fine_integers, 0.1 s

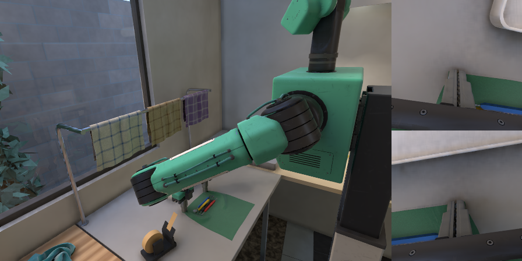R 543 -60 13, 0 -1 -100, 1 -100 1, 2. L 541 126 13, 0 0 -100, 1 -100 0, 2. Base. Camera -40 773 730, 56 -75 -34, -81 -58 -5
54296,-5978,1322,31303,182,71,158,54142,12618,1319,-31383,-153,-41,158,0,0,0

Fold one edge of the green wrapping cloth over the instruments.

54201,-6007,1034,31298,195,22,49,54078,12487,1125,-31391,-137,-21,105,-6,-3,4
